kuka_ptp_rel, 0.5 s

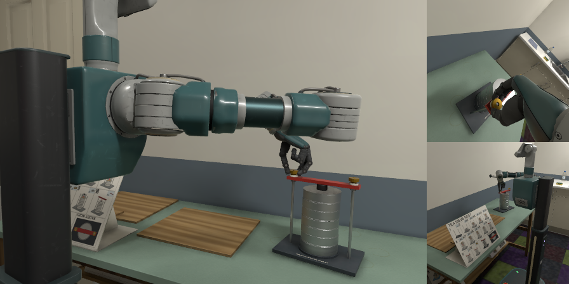R joints 86 56 -83 109 56 -111 113, 529 -287 245, 0 2 -100, 37 -93 -1, 17, tips 12 29 124, 24 59 125, 6 62 125, -10 41 57, -22 41 51. Torso joints 725. Base. Camera -368 -553 416, 84 53 -10, 53 -85 2

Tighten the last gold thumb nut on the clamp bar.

PTP_REL {A1 2.86, A2 -0.19, A3 -3.45, A4 -0.41, A5 1.76, A6 0.77, A7 2.30}
GRIP(18.9)
SET_thumb({thumb_x -7.5, thumb_y -34.5, thumb_z 14.1})
SET_index({index_x 3.0, index_y 15.8, index_z 6.0})
SET_middle({middle_x 0.0, middle_y 18.2, middle_z 8.5})
SET_ring({ring_x 0.1, ring_y 0.8, ring_z -0.3})
SET_torso({t1 -1.1})
